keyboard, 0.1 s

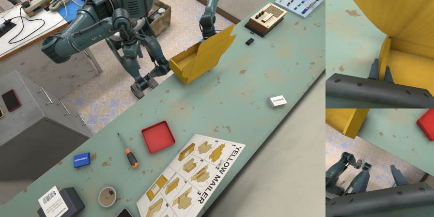R -123 576 503, 15 99 -3, -13 -1 -99, 60. L 279 713 642, 27 88 -39, -81 -1 -59, 9. Base. Camera 1576, -1 92 40, 100 2 0

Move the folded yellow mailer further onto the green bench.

L> x3 B 8 -13 0.6
